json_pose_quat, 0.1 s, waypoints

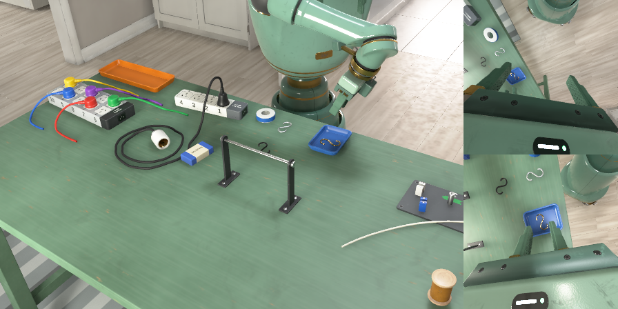R 548 -145 121, -34 -25 -91, -60 80 0, 33. L 345 -49 276, 0 0 -100, 0 100 0, 110. Camera 1563 -684 813, -78 20 -59, 29 95 -7
{"right": {"position": [0.548, -0.145, 0.121], "rotation": [0.205, 0.310, -0.926, 0.067], "gripper": 0.033}, "left": {"position": [0.345, -0.049, 0.276], "rotation": [0.001, 0.000, -1.000, -0.001], "gripper": 0.110}}

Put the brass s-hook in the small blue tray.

{"done": true}
